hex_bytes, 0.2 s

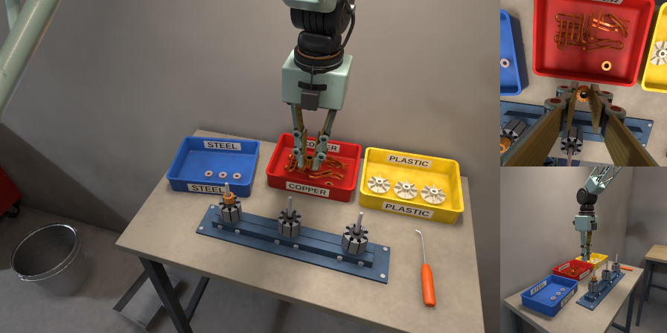R 103 561 601, -1 100 -2, 94 1 -33, 20. Base. Camera 701, -4 69 72, 100 6 0

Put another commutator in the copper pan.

9408139FC7F07FA7E5FFF800800800
